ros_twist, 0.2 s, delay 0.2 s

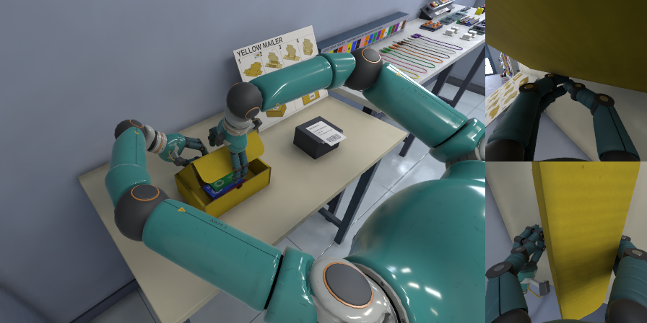R 536 129 933, 37 1 -93, -93 -4 -37, 107, tips 0 -56 146, 12 69 147, -12 69 147. L 640 141 863, -13 -75 -65, 11 64 -76, 0, tips 0 4 144, 12 -4 146, -12 -6 146. Base. Camera 57 423 1444, 59 -44 -68, -59 -80 0

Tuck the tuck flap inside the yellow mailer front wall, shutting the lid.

right_twist: {linear: {x: -0.082, y: -0.003, z: 0.030}, angular: {x: 0.03, y: -0.11, z: 0.00}}
right_gripper: {position: 0.104}
right_thumb: {thumb_x: 0.000, thumb_y: 0.009, thumb_z: 0.001}
right_index: {index_x: 0.000, index_y: 0.000, index_z: 0.000}
right_middle: {middle_x: 0.000, middle_y: 0.000, middle_z: 0.000}
left_twist: {linear: {x: 0.000, y: 0.000, z: 0.000}, angular: {x: 0.00, y: 0.00, z: 0.00}}
left_gripper: {position: 0.000}
left_thumb: {thumb_x: 0.000, thumb_y: 0.000, thumb_z: 0.000}
left_index: {index_x: 0.000, index_y: 0.000, index_z: 0.000}
left_middle: {middle_x: 0.000, middle_y: 0.000, middle_z: 0.000}
cmd_vel: {linear: {x: 0.000, y: 0.000}, angular: {z: 0.00}}
